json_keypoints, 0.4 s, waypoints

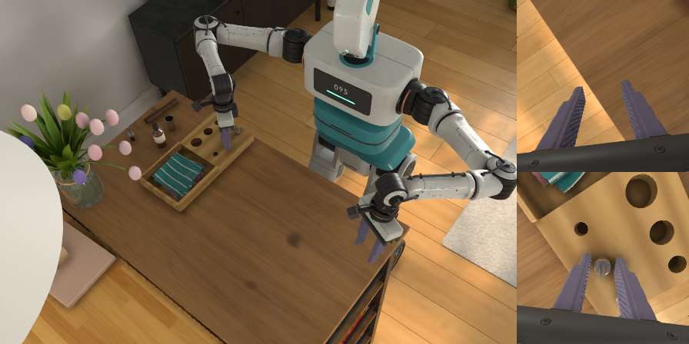R 374 -305 991, 7 -6 -100, -64 -77 0, 33. L 480 312 1063, 15 -8 -99, -43 -90 0, 51. Base. Camera 1119 608 2344, -42 -44 -80, -63 77 -9
{"right": {"points": [365.9, -297.9, 1110.9, 390.8, -284.3, 991.3, 356.7, -325.3, 991.4]}, "left": {"points": [461.8, 321.4, 1180.7, 465.2, 280.1, 1062.6, 495.4, 344.3, 1062.4]}, "base": [0.0, 0.0, 0.000]}

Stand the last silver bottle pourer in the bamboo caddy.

{"right": {"points": [366.4, -299.3, 1163.6, 391.7, -286.0, 1044.1, 357.7, -326.9, 1044.1]}, "left": {"points": [461.8, 321.5, 1180.8, 464.8, 280.3, 1062.6, 495.6, 344.2, 1062.4]}, "base": [0.0, 0.0, 0.001]}
